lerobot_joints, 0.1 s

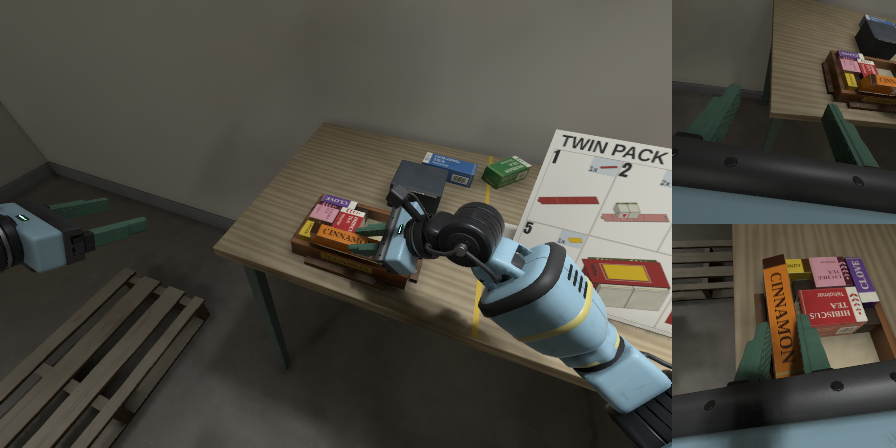R joints 56 28 -41 107 -126 59 -27, 543 -44 95, 44 68 -58, 90 -36 26, 26. L joints 17 68 6 127 -112 40 6, 501 333 201, 79 -44 -44, -48 -88 1, 81. Torso joints 451. Base. Head 0 46. Camera 167 0 527, 70 0 -72, 0 -100 0
{"right_j1.pos": 56.4, "right_j2.pos": 27.9, "right_j3.pos": -40.9, "right_j4.pos": 107.4, "right_j5.pos": -125.8, "right_j6.pos": 59.1, "right_j7.pos": -27.4, "right_grip.pos": 23, "left_j1.pos": 17.1, "left_j2.pos": 67.9, "left_j3.pos": 6.2, "left_j4.pos": 126.9, "left_j5.pos": -112.0, "left_j6.pos": 40.4, "left_j7.pos": 5.9, "left_grip.pos": 73, "t1.pos": 451.4, "forward.pos": 0.0, "left.pos": 0.0, "turn_left.pos": 0.0, "pan.pos": 0.0, "tilt.pos": 45.9}

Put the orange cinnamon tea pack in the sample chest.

{"right_j1.pos": 56.8, "right_j2.pos": 27.8, "right_j3.pos": -40.8, "right_j4.pos": 106.3, "right_j5.pos": -125.2, "right_j6.pos": 58.8, "right_j7.pos": -28.2, "right_grip.pos": 21, "left_j1.pos": 17.0, "left_j2.pos": 67.9, "left_j3.pos": 6.3, "left_j4.pos": 126.9, "left_j5.pos": -112.0, "left_j6.pos": 40.4, "left_j7.pos": 5.9, "left_grip.pos": 73, "t1.pos": 451.4, "forward.pos": 0.0, "left.pos": 0.0, "turn_left.pos": 0.0, "pan.pos": -0.1, "tilt.pos": 46.0}
